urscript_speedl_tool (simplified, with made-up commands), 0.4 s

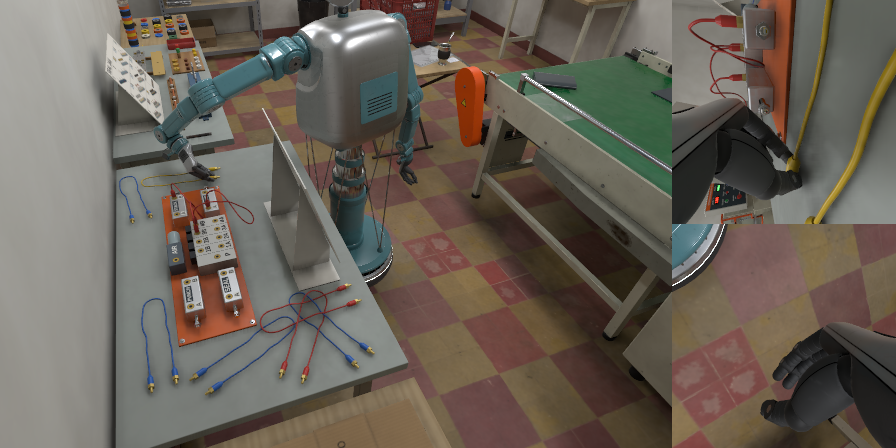R 413 1352 1840, 60 70 -39, -37 67 64, 25, tips 15 27 124, 21 67 125, 4 67 126. L -446 982 1350, 70 70 11, -25 10 96, 2, tips 12 -34 125, 16 -59 126, 7 -43 74. Base. Camera 1795, 1 67 75, 100 -2 0

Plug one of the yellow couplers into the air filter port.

right: speedl(in_tool([0.000, 0.000, 0.000, 0.00, 0.00, 0.00]), a=5)
right: rq_move(188)
right: set_thumb([0.000, 0.000, 0.000])
right: set_index([0.000, 0.000, 0.000])
right: set_middle([0.000, 0.000, 0.000])
left: speedl(in_tool([-0.063, -0.008, -0.062, 0.00, 0.00, 0.00]), a=5)
left: rq_move(255)
left: set_thumb([-0.003, -0.006, -0.002])
left: set_index([0.000, 0.005, -0.002])
left: set_middle([0.000, 0.000, -0.011])
set_base([0.000, 0.000, 0.000])
